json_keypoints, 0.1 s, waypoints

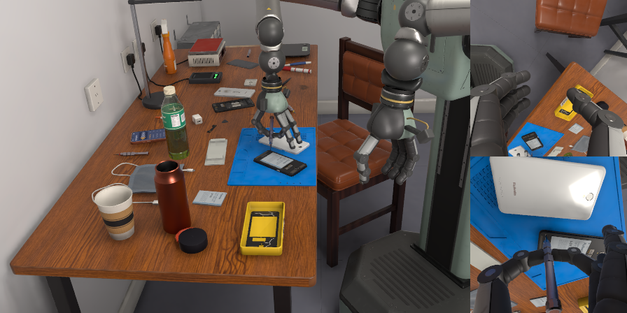R 443 -233 59, 10 7 -99, -56 83 0, 5, tips 0 -13 129, 23 81 144, 0 10 131, -23 81 144. L 472 291 216, 18 0 -98, 98 -2 18, 52, tips 0 36 145, 23 -34 146, 0 -34 146, -23 -34 146. Base. Camera 1056 971 770, -33 -80 -49, -90 42 -8
{"right": {"points": [431.2, -240.9, 178.3, 449.7, -243.3, 59.1, 435.7, -222.4, 59.2], "thumb": [0.0, -12.9, 128.7], "index": [23.0, 81.0, 144.3], "middle": [0.0, 9.9, 130.6], "ring": [-23.0, 81.0, 144.3]}, "left": {"points": [450.1, 290.6, 334.0, 507.6, 290.6, 222.6, 436.4, 291.7, 209.4], "thumb": [0.0, 35.9, 145.2], "index": [23.0, -34.2, 146.4], "middle": [0.0, -34.3, 146.5], "ring": [-23.0, -34.5, 146.2]}, "base": [0.0, 0.0, 0.000]}

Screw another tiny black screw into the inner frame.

{"right": {"points": [430.7, -233.6, 176.8, 444.2, -242.3, 57.4, 442.9, -222.3, 57.5], "thumb": [0.0, 8.3, 113.0], "index": [23.0, 81.5, 143.9], "middle": [0.0, -23.2, 97.8], "ring": [-23.0, 81.5, 143.9]}, "left": {"points": [450.3, 291.1, 334.1, 507.7, 291.4, 222.7, 436.5, 291.8, 209.5], "thumb": [0.0, 36.0, 145.1], "index": [23.0, -34.3, 146.3], "middle": [0.0, -34.0, 146.6], "ring": [-23.0, -34.3, 146.7]}}
